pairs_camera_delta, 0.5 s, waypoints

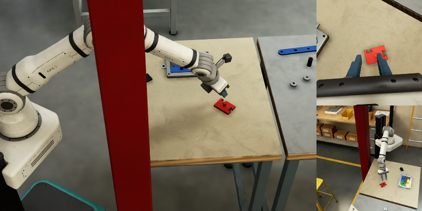R 232 -55 1966, 38 37 85, 62 57 -53, 34. Base. Camera 1517, -2 -67 -75

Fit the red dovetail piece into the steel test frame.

position x=+12 y=+27 z=+7 rotation rx=-0.3 ry=-0.7 rz=-1.2 | base forward=+0 left=+0 turn_left=+0.0
